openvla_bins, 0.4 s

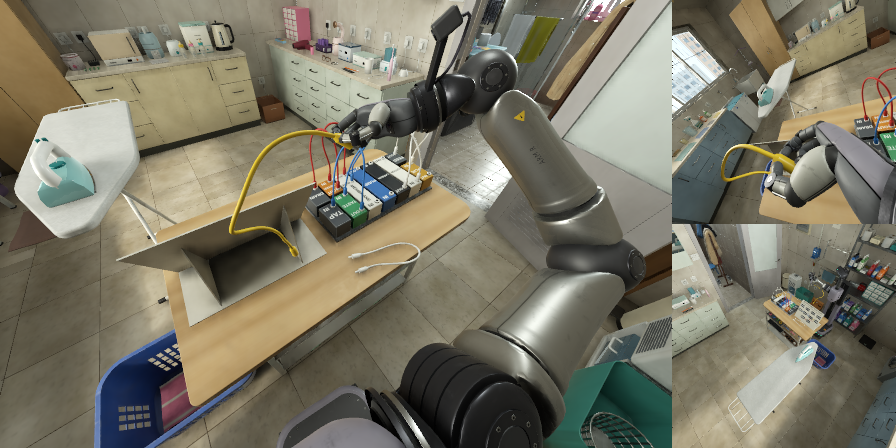R -1 -114 316, -75 62 -21, -52 -37 77, 3, tips 16 27 90, 15 48 92, 5 38 52, -8 36 47. Base. Head -28 48. Camera 1375, 0 -67 -74

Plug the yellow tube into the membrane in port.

128 128 128 128 128 128 0 128 128 128 128 128 128 128 128 128 128 128 128 128 128 128 128 128
